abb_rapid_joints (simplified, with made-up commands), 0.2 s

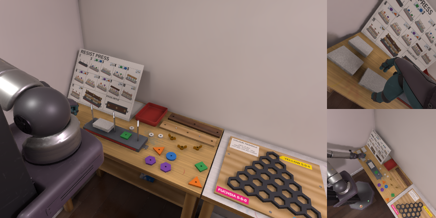R joints -93 69 -44 111 138 7 -63, 387 326 48, 1 0 -100, 100 6 1, 69, tips 15 4 124, 24 89 126, 6 89 125, -10 40 65, -21 39 60. Torso joints 800. Base. Camera -204 -398 700, 77 30 -56, 41 -91 8
MoveAbsJ [-92.8,69.2,-44.0,111.2,138.3,6.8,-63.4], v10, fine, tool0;
g_MoveTo 69.5;
Set_thumb [15.2,4.4,124.4];
Set_index [23.7,88.9,125.7];
Set_middle [6.4,88.9,125.0];
Set_ring [-10.0,39.9,65.5];
Set_little [-21.5,39.0,59.9];
Set_torso [799.6];
Set_base [0.0,0.0,0.0];

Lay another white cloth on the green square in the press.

MoveAbsJ [-93.3,74.3,-44.2,109.0,140.5,9.0,-61.6], v150, fine, tool0;
g_MoveTo 70.0;
Set_thumb [14.5,4.0,124.3];
Set_index [23.6,89.5,125.7];
Set_middle [6.4,89.6,125.1];
Set_ring [-10.0,39.5,64.9];
Set_little [-20.9,39.1,59.2];
Set_base [-0.1,0.1,0.0];
